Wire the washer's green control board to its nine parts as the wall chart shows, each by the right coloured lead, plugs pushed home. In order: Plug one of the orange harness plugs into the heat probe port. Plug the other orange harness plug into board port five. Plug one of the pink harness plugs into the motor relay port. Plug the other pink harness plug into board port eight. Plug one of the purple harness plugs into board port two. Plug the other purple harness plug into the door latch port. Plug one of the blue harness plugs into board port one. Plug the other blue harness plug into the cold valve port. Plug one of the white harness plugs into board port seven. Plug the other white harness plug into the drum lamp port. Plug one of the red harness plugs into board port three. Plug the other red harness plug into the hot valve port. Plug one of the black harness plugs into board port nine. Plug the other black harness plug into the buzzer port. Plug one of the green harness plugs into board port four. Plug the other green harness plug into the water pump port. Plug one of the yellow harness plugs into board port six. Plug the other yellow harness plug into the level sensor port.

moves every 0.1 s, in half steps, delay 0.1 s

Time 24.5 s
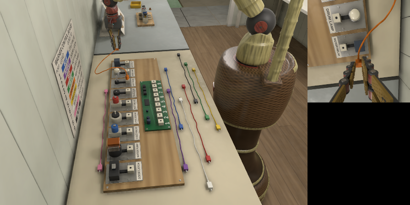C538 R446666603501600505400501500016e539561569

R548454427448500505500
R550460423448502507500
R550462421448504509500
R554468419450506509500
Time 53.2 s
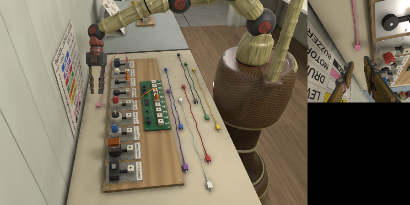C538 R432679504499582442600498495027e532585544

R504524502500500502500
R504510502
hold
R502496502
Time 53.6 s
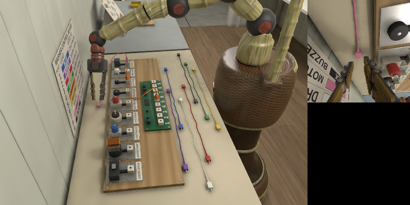C538 R432686504499582443600500497027e531589543

hold
hold
R502500502
R502504504500498500500
R502514506500496500500
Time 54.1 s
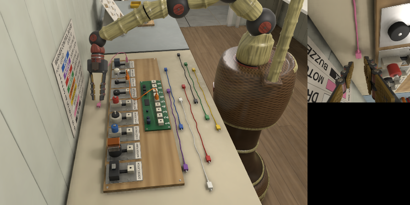C538 R432686504498582443600500497027e531590543

R500520506
R502522504500498500500
R502516502
R504510502
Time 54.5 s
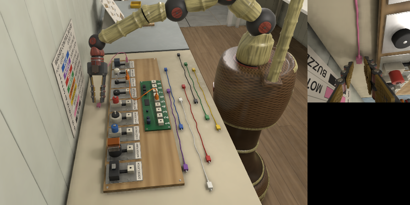C538 R431691505500582443600499499027e529594544

R504504502
hold
hold
R502498500500500502473
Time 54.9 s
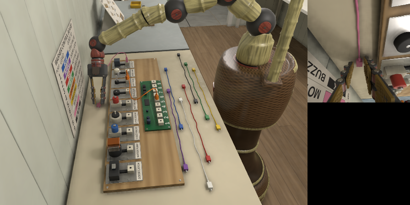C538 R431693505500582443600500499027e529595544

hold
hold
hold
hold
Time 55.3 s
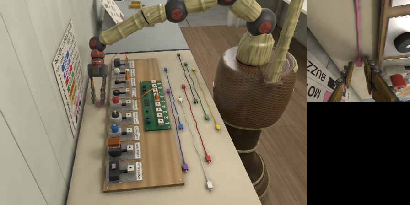C538 R431693505499582443600500499027e529595544

hold
hold
hold
hold
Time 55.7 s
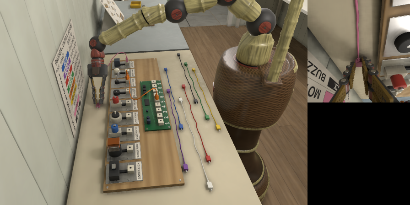C538 R431693505499582443600500499016e529595544

hold
hold
hold
R506482502
R508466504504498498500
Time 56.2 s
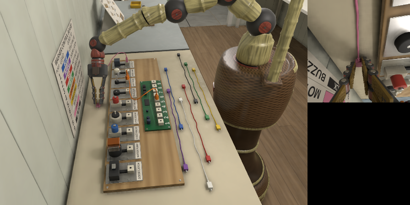C538 R431693505499582443600500499016e529595544

R512438510512498496500
R522420515522498497500
R529404521532498497500
R537400527540498495500
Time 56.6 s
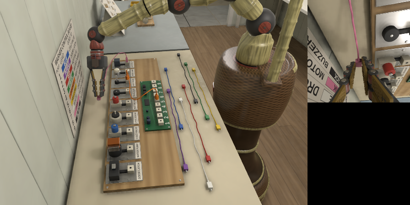C538 R434681507501588452600499500016e532585542

R539404529546498495500
R539412529550498495500
R541418529552498497500
R543420531554496501500
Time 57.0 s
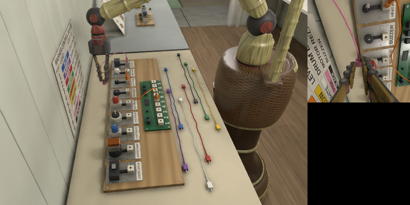C538 R442662513503599484600497500016e540566535

R547426531554494503500
R551430529554494505500
R551436529554492509500
R551440529554490511500
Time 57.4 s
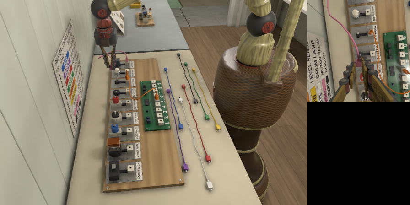C538 R452647519499598522600501504016e551552527

R553448527552486513500
R553454525550482517500
R555460523550478519500
R557466523548474519500
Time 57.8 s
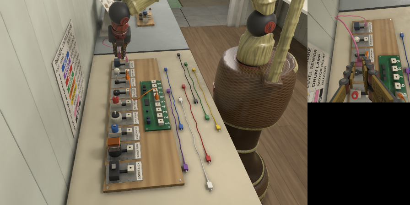C538 R461639524486585550599508515016e565544521

R559476522542470517500
R562482520538466517500
R562490518534460517500
R562500516530456515500
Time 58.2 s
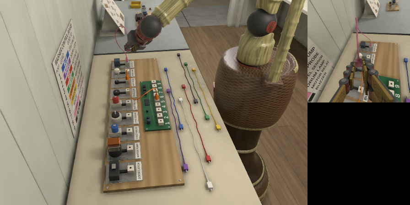C538 R475633529458560568589513543016e583539521

R562510514524452509500
R564518512520450505500
R564530510514450500500
R564542508510450496500
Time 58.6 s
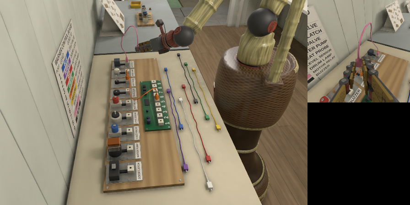C538 R486635531434546559570509571016e603537529

R562554506506452492500
R560566504504454488500
R556578501500456486500
R552588499498462484500
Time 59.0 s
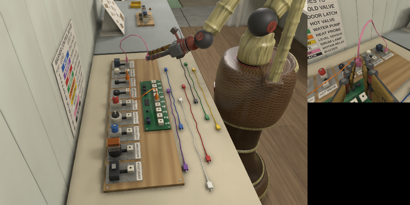C538 R500649532418548531537501593016e619538538

R542590499498470484500
R528586501498478488500
R514574502500486492500
R506560502500492494500
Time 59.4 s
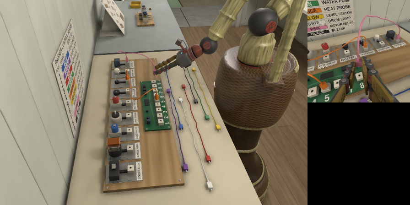C538 R508669532418556514517500599016e621543540

R500538502
R500522502498498500500
R502508502
hold
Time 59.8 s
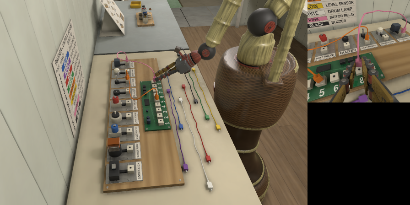C538 R507677532419558512514499599016e611545537

hold
hold
hold
R500498504
hold
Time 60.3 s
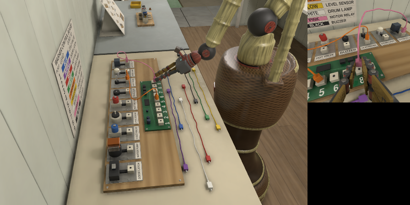C538 R507677532419558512514500599016e610545537

hold
R504496502
hold
Re490498498
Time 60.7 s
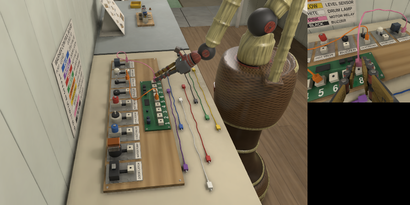C538 R507677532419558512514500599016e610545537

R500502502
R500506502
R500510502
R502508500
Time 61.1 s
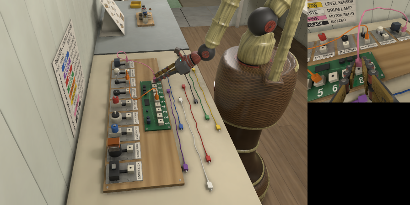C538 R507678532419558512514500599016e608545537

R502508500
R502508502
R502508502
R502508502
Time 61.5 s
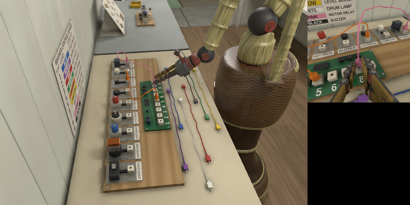C538 R507681532419557512514500599016e605546536

R504508502
R504508502
R504510504
R506512504
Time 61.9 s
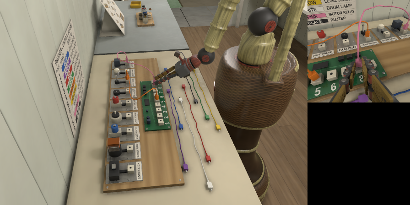C538 R507682532419557512514500599016e603547535

R506514504
R506518504
R506520504
R506518504
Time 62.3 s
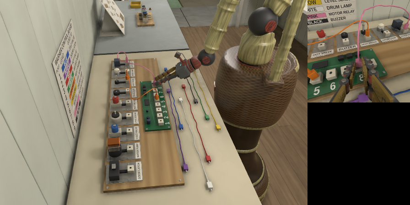C538 R507684532418556511514500599016e600548535

hold
R506512504
R506508504
R504502504
R504500504
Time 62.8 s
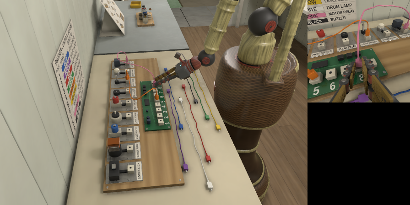C538 R507684532418556512514500599016e599548534

R504498504
hold
hold
R504496502500500500500
